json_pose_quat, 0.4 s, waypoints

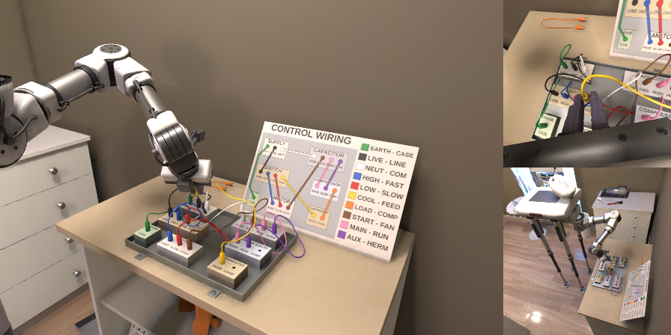R 589 -203 159, 57 27 -78, 44 -90 0, 12. Base. Camera -19 -752 560, 78 49 -39, 53 -85 1
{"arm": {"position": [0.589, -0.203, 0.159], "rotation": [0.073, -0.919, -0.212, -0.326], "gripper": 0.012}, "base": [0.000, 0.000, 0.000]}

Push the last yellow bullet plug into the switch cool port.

{"arm": {"position": [0.589, -0.193, 0.092], "rotation": [0.075, -0.918, -0.205, -0.331], "gripper": 0.000}}
